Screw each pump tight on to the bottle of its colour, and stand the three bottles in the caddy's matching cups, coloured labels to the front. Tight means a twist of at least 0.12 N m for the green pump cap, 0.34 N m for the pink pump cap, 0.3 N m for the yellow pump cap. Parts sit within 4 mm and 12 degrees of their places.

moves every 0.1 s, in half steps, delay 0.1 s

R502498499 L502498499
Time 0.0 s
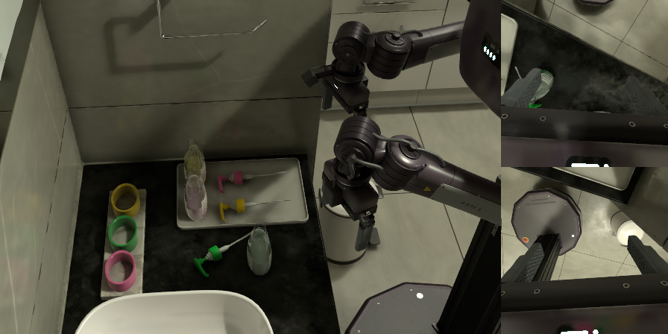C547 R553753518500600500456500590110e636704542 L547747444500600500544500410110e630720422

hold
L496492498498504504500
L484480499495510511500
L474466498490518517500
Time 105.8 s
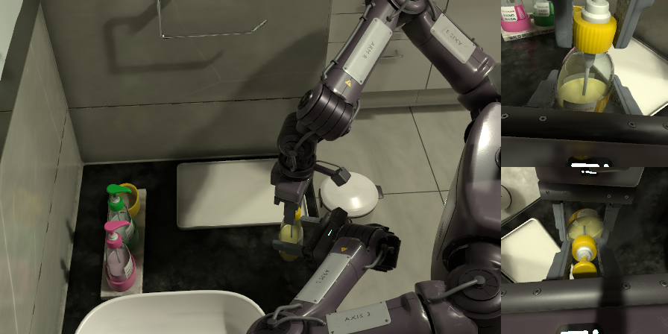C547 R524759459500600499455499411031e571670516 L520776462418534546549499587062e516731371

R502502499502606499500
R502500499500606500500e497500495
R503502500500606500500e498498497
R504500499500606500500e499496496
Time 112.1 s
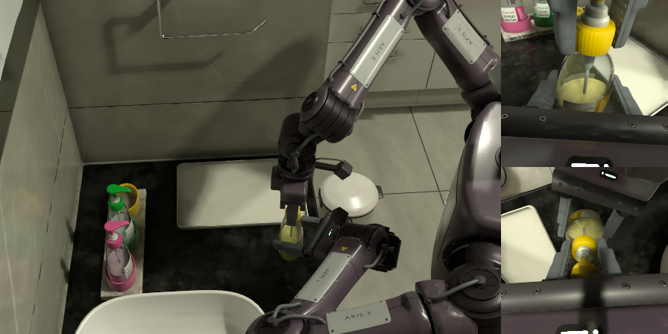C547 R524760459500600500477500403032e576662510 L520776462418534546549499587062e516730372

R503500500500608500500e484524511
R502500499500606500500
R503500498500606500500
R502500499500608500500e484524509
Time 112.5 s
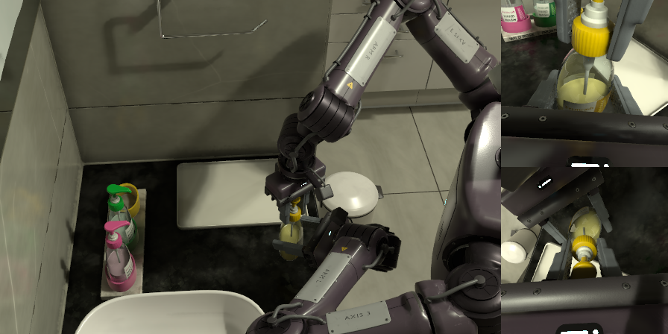C547 R524760459500600500414500449032e573667514 L520776462418534546549499587062e516731372

R502500499500608500500
R502500499500608500500e493510500
R502500499500608500500e496504498
R503500498500598500500e499500496
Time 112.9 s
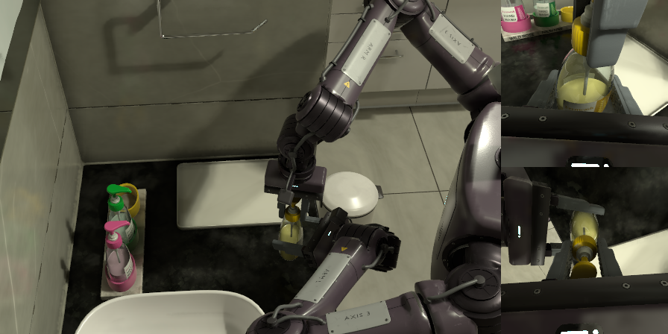C547 R524760459500600500404500528032e571671516 L520776462418534546549499587062e516731371

R502500499500586500500e498498494
R502500499500570500500
R502500499500558500500
R502500499500546500500e496504498
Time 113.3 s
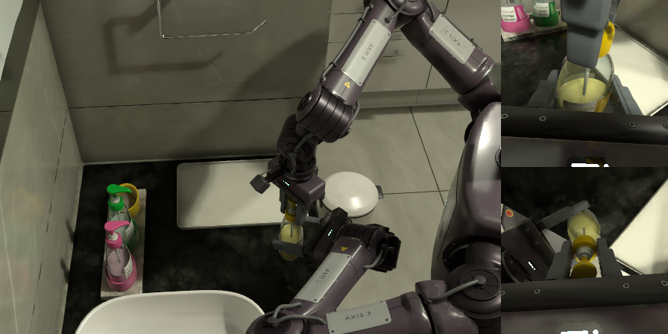C547 R524761459500600500437500577032e570671516 L520776462418534547549499587062e516730371

R502500499500536500500e503490491
R502500499500528500500
R502500499500522500500e499498496
R500500500500516500500
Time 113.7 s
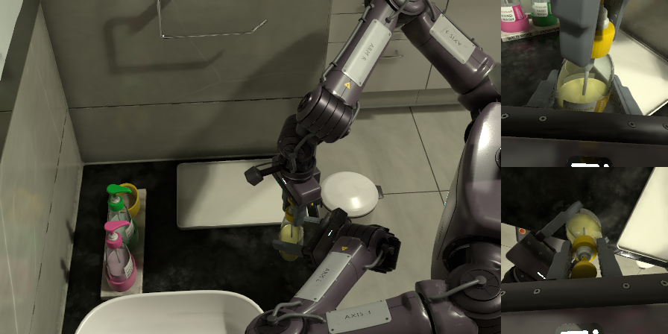C547 R524761459500600500456500590032e571671515 L520776462419534547550499587062e515729372

hold
hold
R502500499
hold
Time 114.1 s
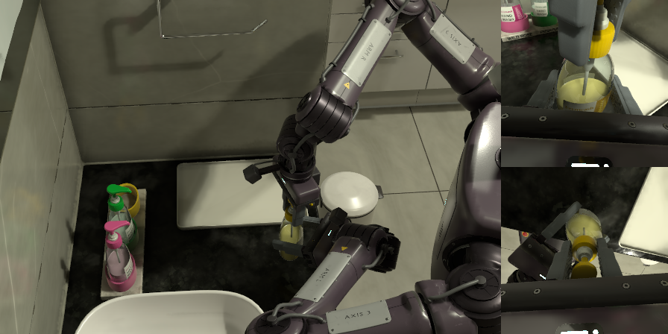C547 R524761459500600500460500592032e571671515 L520776462419534547550499587062e515729371

R503498500500500500500
hold
hold
hold
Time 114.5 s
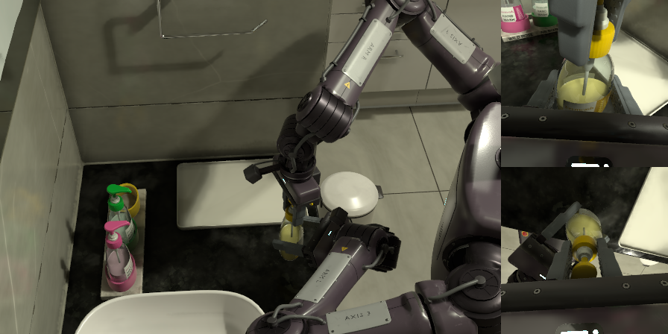C547 R524761459500600500459500591032e571671515 L520776462418534547549499587062e516730371

R503500500500502500519 L502498499
hold
hold
hold
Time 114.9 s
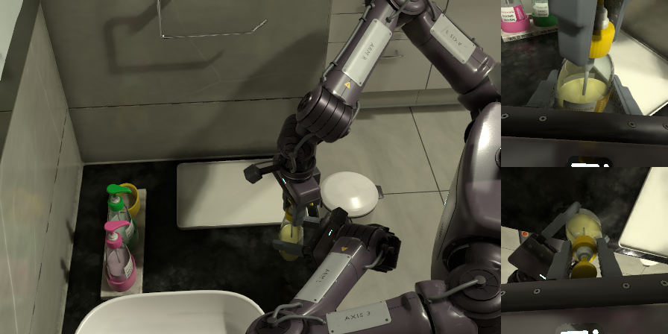C547 R524761459500600500460500591038e571671515 L520776462418534546549499587062e516730371

hold
R502498499
R502494499
R502482499501502502500
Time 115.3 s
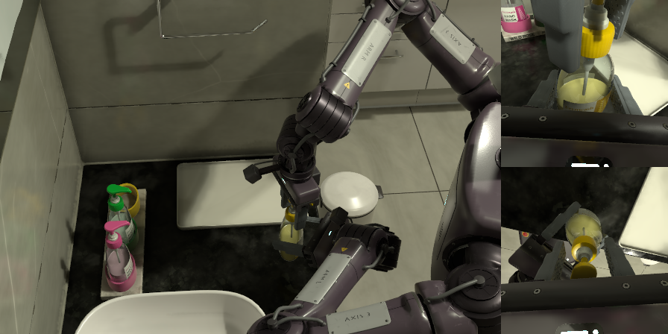C547 R524761459500600500460500592051e571671515 L520776462418534546548500587062e516731371

R503462500
R503434500e530458487
R505414504498500501500e543446485 L498498501
R511406512496500501500e551450493 L486496508
